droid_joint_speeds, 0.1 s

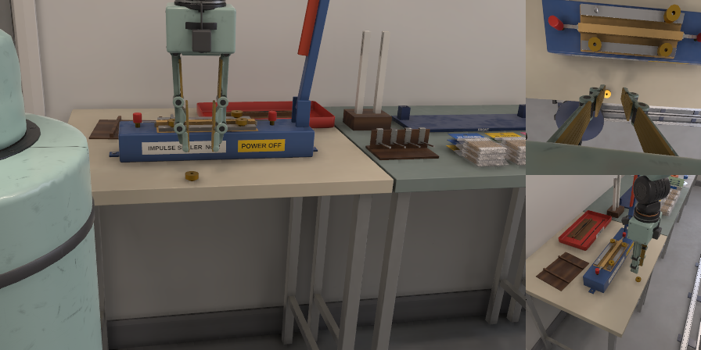R joints 32 41 131 -1 8 -27, 517 -302 78, 1 -1 -100, -6 -100 1, 42. Torso joints 164. Base. Camera -530 -194 408, 91 -20 -36, -20 -98 4

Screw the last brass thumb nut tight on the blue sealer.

[-0.04, 0.03, 0.12, -0.10, -0.13, -0.25, 0.76, 0.000, 0.000, 0.000, 0.00]
